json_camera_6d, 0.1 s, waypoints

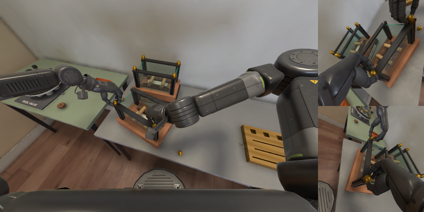R -16 82 494, 0 62 78, -66 -59 46, 21, tips 11 28 123, 21 68 125, 4 60 125, -13 60 121, -28 62 109. L -230 -23 575, -1 62 78, -85 41 -33, 22, tips 21 -29 124, 23 -65 125, 4 -68 126, -12 -62 122, -28 -64 109. Base. Head 0 51. Camera 655, 0 -62 -78
{"right": {"position": [-0.016, 0.082, 0.494], "rotation": [-0.751, 0.515, -0.413, -0.660, -0.591, 0.464], "gripper": 0.021, "thumb": [0.011, 0.028, 0.123], "index": [0.021, 0.068, 0.125], "middle": [0.004, 0.060, 0.125], "ring": [-0.013, 0.060, 0.121], "little": [-0.028, 0.062, 0.109]}, "left": {"position": [-0.230, -0.023, 0.575], "rotation": [0.532, 0.665, -0.524, -0.847, 0.414, -0.334], "gripper": 0.022, "thumb": [0.021, -0.029, 0.124], "index": [0.023, -0.065, 0.125], "middle": [0.004, -0.068, 0.126], "ring": [-0.012, -0.062, 0.122], "little": [-0.028, -0.064, 0.109]}, "base": [0.000, 0.000, 0.000], "head": [-0.001, 0.898]}

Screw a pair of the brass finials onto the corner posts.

{"right": {"position": [-0.015, 0.083, 0.495], "rotation": [-0.707, 0.553, -0.441, -0.707, -0.555, 0.438], "gripper": 0.031, "thumb": [0.014, 0.024, 0.125], "index": [0.021, 0.070, 0.125], "middle": [0.004, 0.071, 0.125], "ring": [-0.013, 0.070, 0.121], "little": [-0.028, 0.072, 0.109]}, "left": {"position": [-0.230, -0.023, 0.575], "rotation": [0.840, 0.425, -0.336, -0.542, 0.657, -0.524], "gripper": 0.032, "thumb": [0.016, -0.024, 0.125], "index": [0.021, -0.071, 0.125], "middle": [0.003, -0.069, 0.126], "ring": [-0.012, -0.070, 0.122], "little": [-0.028, -0.072, 0.109]}, "base": [0.000, 0.000, 0.000], "head": [0.000, 0.897]}
